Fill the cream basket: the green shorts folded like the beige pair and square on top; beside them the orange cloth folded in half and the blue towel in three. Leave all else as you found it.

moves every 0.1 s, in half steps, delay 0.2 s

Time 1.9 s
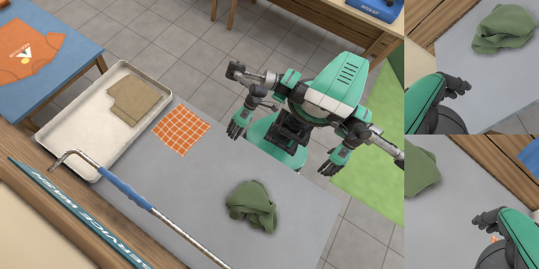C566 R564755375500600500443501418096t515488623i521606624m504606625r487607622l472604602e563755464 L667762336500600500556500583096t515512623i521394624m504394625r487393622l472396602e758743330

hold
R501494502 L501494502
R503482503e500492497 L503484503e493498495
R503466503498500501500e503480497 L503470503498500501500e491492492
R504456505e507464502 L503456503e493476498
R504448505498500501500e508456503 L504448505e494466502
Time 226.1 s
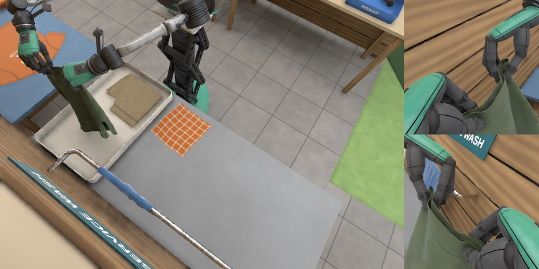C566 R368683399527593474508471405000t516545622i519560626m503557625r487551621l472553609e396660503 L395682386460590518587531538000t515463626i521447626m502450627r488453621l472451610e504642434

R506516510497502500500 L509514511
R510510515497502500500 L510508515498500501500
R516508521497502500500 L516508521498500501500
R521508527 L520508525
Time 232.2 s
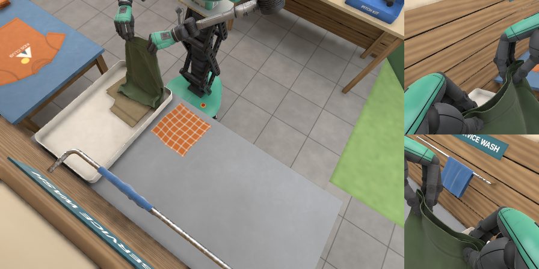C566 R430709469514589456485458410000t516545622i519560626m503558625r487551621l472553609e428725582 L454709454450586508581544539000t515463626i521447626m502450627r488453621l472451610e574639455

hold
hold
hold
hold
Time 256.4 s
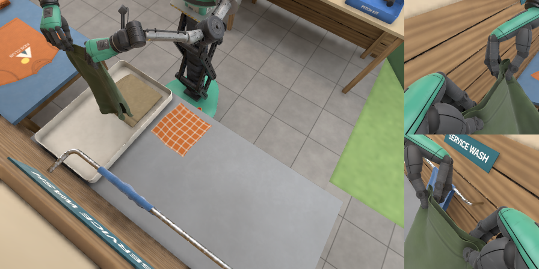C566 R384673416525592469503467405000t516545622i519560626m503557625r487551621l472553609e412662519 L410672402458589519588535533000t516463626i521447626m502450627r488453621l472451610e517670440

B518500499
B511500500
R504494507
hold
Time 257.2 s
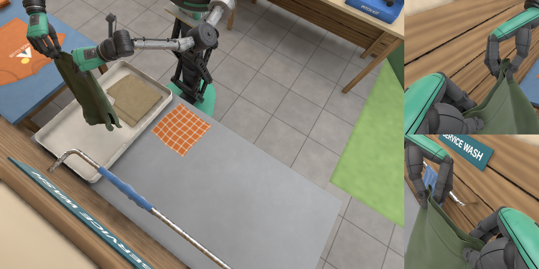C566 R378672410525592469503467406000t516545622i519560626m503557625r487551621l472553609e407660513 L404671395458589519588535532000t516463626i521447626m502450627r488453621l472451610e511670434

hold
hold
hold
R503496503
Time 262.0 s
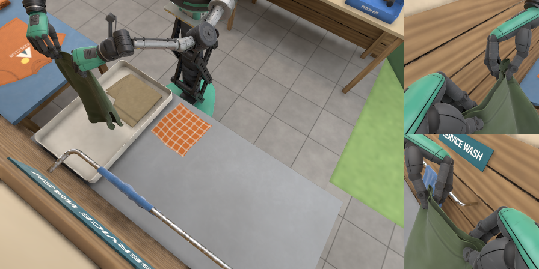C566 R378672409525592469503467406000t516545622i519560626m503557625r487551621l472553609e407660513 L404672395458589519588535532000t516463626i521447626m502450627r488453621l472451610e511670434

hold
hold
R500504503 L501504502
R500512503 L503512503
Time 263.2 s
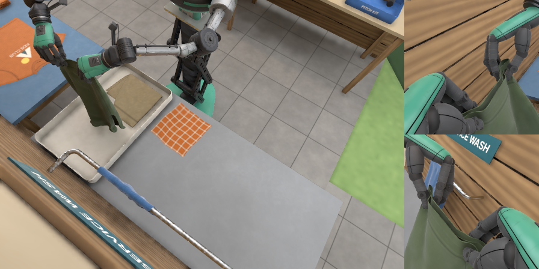C566 R378683409526592471506469405000t516545622i519560626m503557625r487551621l472553609e407666513 L404683395459589518588533535000t516463626i521447626m502450627r488453621l472451610e514677433

R508508512498500501500 L511510512
R512508516497502500500 L512508516498500501500
R514508519497502500500 L516508521498500501500
R515508524 L518506524498500501500
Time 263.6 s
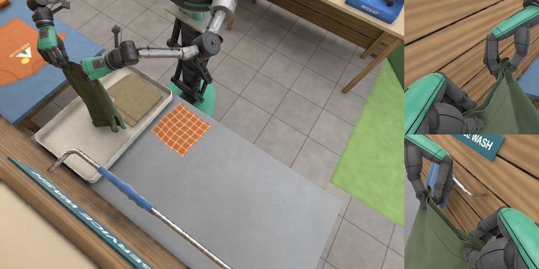C566 R379687410525592470506468405000t516545622i519560626m503557625r487551621l472553609e405676515 L405687397458589517587534536000t516463626i521447626m502450627r488453621l472451610e518681432

R521506527 L522506526498500501500
R524504530497502500500 L522504528498500501500
R523504533 L524506530
R525504534 L525504531498500501500e539510495
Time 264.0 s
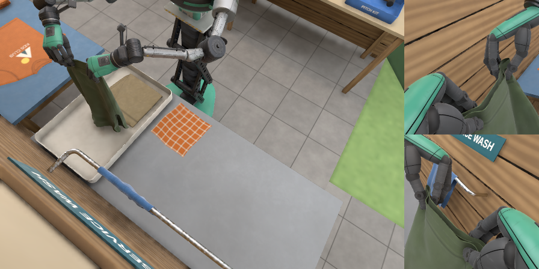C566 R382688414525592469505467406000t516545622i519560626m503557625r487551621l472553609e403684519 L408688401457589516586536536000t516463626i521447626m502450627r488453621l472451610e523684432

R525504534499500498500 L526504533e543510497
R526504536497502500500 L526504533500500503500e538510498
R526504536 L526504533
R525504534 L526506533498500501500
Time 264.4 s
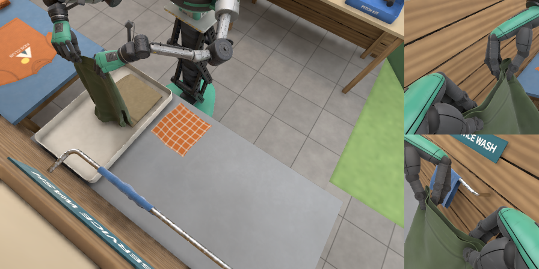C566 R387690421524591467504465406000t516545622i519560626m503557625r487551621l472553609e401694526 L413690408456588515586537536000t516463626i521447626m502450627r488453621l472451610e531687431

R523506533499500498500 L525506531
R523506533497502500500 L524506530498500501500
R522506531497502500500 L522504528
R522504528497502500500 L522506528498500501500
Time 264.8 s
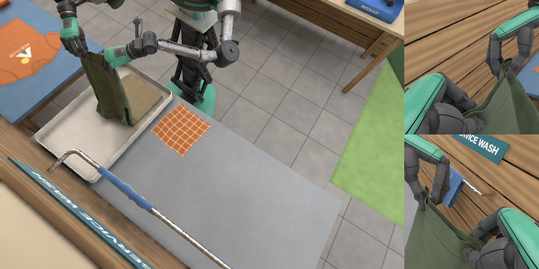C566 R392691428524591466503464407000t516545622i519560626m503557625r487551621l472553609e401702533 L419691414454588514585538536000t516463626i521447626m502450627r488453621l472451610e539690431

R522506528 L522508526
R521508527500502500500 L521510524500500503500
R521508527498504501500 L521510524
R522508528498506501500 L521510527
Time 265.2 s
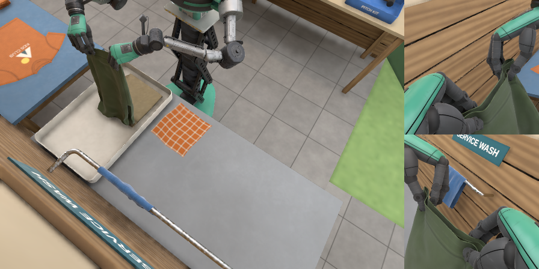C566 R397693434523590464502462407000t516545622i519560626m503557625r487551621l472553609e402708539 L423693420453587513585540536000t516463626i521447626m502450627r488453621l472451610e545691432

R524508530498506501500 L522510526498500501500
R525510531498504501500 L524512527
R525510531498504501500 L524512527500498503500
R525510531498506501500 L524512527500498503500
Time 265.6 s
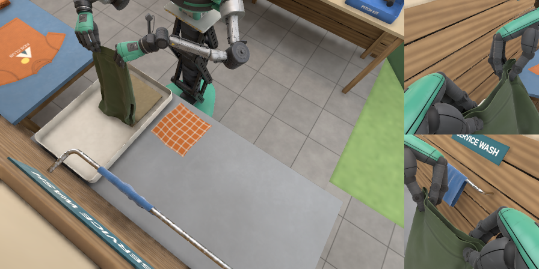C566 R402695440520590461498461408000t516545622i519560626m503557625r487551621l472553609e403714546 L428695426452587512584542536000t516463626i521447626m502450627r488453621l472451610e553693434

R526510533500508500500 L524512530500500503500
R526510533498508501500 L525512529500500503500
R525510531500506503500 L524514527
R526510530498506501500 L524514527498500501500
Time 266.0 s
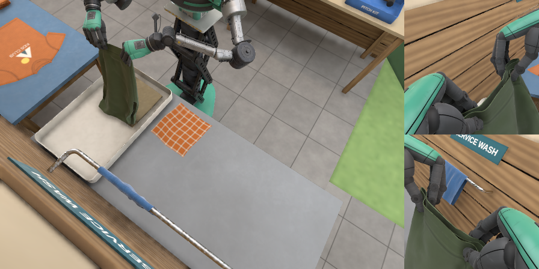C566 R407697446518590460495460408000t516545622i519560626m503557625r487551621l472553609e404718552 L432698431450586512582543537000t516463626i521447626m502450627r488453621l472451610e558694435

R525510529498506501500 L524512527498500501500
R524512530498506501500 L522512526498500504500
R522510528498506501500 L521512524
R522510528498506501500 L520512525
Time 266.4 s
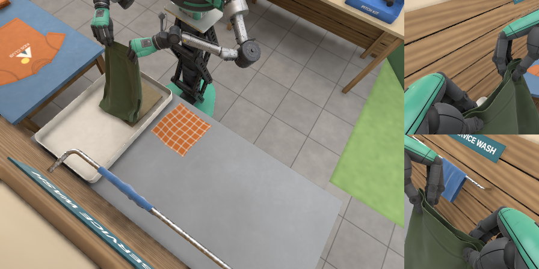C566 R412700452515590458491459409000t516545622i519560626m503558625r487551621l472553609e407721558 L437701436448585511581545537000t516463626i521447626m502450627r488453621l472451610e564695437

R521508527498506501500 L520512523498500501500
R520508525498506501500 L518512521500498503500
R518508521500506503500 L517510520
R517506520501506502500 L516508518e521490506
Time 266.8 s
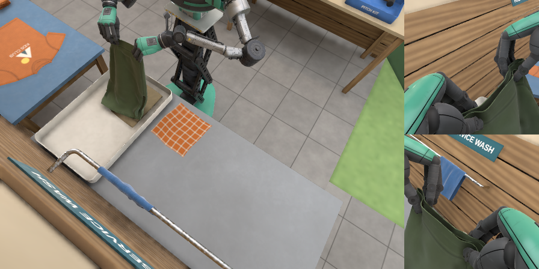C566 R417702458512589456487458410000t516545622i519560626m503558625r487551621l472553609e409724565 L441703441447584510580547537000t516463626i521447626m502450627r488453621l472451610e570695440

R516506518500504500500 L513508515498500501500
R513504515498504501500 L512508514
R512504514 L509506511
R509504511500502500500 L508504509
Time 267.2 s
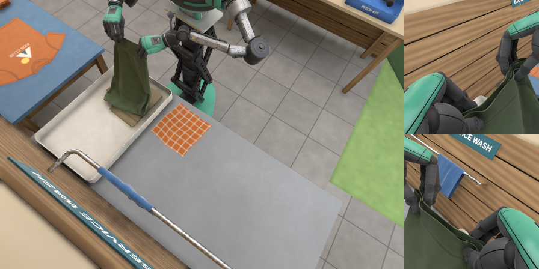C566 R421704462509589455484457411000t516545622i519560626m503558625r487551621l472553609e412727570 L445705445445583510579548537000t516463626i521447626m502450627r488453621l472451610e575694442

R505502509 L505502506
R502500506 L504502505
hold
hold
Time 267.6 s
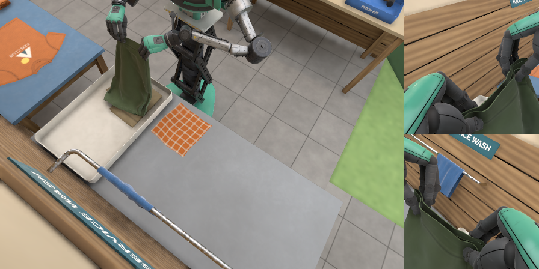C566 R422705464508589455483457411000t516545622i519560626m503558625r487551621l472553609e413727572 L446706447445583510579548537000t516463626i521447626m502450627r488453621l472451610e576693442

hold
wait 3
R501498502 L500500500501500502500
R503496500501502502500
R503494500503502503500 L502498499503500503500
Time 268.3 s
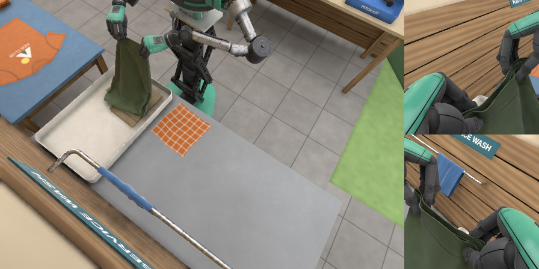C566 R422705464508589455483457411000t516545622i519560626m503558625r487551621l472553609e413727572 L446707447445583510579548537000t516463626i521447626m502450627r488453621l472451610e576693442

R503492500503502503500 L503498497504500505500
R506492500504502505500 L502500496504500505500
R506490500504504505500 L502500496504502505500
R506490500504504505500 L502500496505502506500
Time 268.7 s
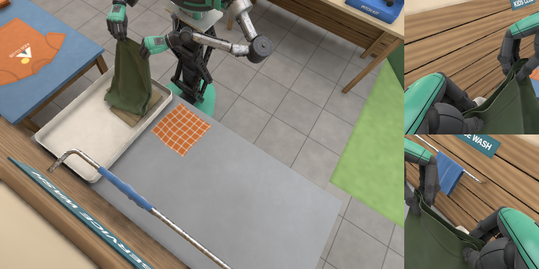C566 R423704464506590457483458411000t516545622i519560626m503558625r487551621l472553609e413727570 L446707446443581512578549539000t516463626i521447626m502450627r488453621l472451610e577693443

R506490500505504506500 L502500496505500506500
R506490500505502506500 L502498496505500506500
R506490500505502506500 L502498499505502506500
R504492499504502505500 L502500499504502505500
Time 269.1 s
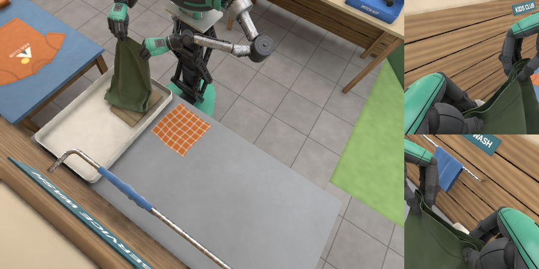C566 R424702464501592460482461410000t516545622i519560626m503558625r487551621l472553609e411725565 L447706445440578515576551540000t516463626i521447626m502450627r488453621l472451610e579692444

R504490499503502503500 L502500499504500505500
R503494500503502503500 L502500499
L500500500501500502500
R501496502
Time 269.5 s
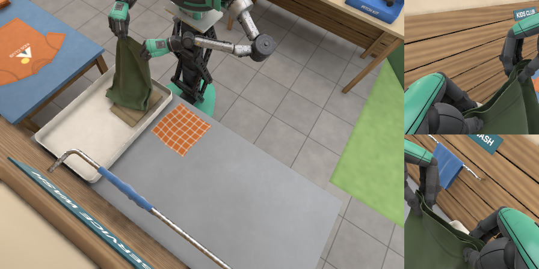C566 R425701464498593462482462409000t516545622i519560626m503558625r487551621l472553609e410725563 L447706445437576518575552541000t516463625i521447626m502450627r488453621l472451610e580692444

hold
hold
hold
hold
